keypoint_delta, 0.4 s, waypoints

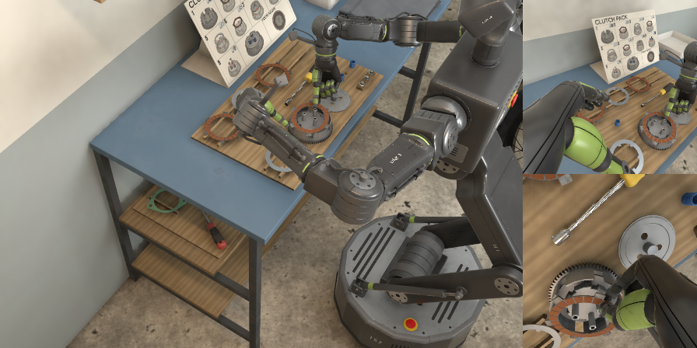R 180 1358 1369, -21 55 -81, 35 82 46, 0, tips 15 41 124, 17 54 126, 7 45 62, -10 43 56, -22 42 51. L 35 1151 1138, 51 77 39, 61 1 -80, 96, tips 15 12 123, 21 -106 124, 4 -106 125, -13 -107 122, -28 -104 102. Base. Camera 1434, 1 78 63, 100 -1 0

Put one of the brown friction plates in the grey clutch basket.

R495486487510541527517541539t500497500i500503500m500499500r500500500l501499500 L500500500 B500500500
